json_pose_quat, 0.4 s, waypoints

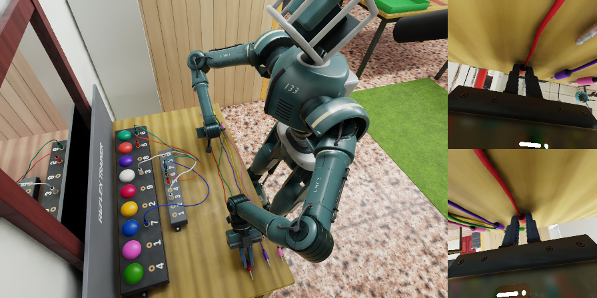R 325 -259 16, -2 -70 -71, 100 -3 1, 14. L 339 386 17, 2 70 -72, -100 2 -1, 13. Base. Camera 511 611 930, -20 -61 -76, -96 29 2
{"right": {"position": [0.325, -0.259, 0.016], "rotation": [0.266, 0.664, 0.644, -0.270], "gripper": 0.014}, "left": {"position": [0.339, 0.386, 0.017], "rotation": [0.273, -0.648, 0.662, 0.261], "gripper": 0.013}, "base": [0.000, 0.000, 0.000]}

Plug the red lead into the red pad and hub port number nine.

{"right": {"position": [0.325, -0.259, 0.020], "gripper": 0.000}, "left": {"position": [0.339, 0.386, 0.023], "rotation": [0.273, -0.647, 0.662, 0.263], "gripper": 0.000}}
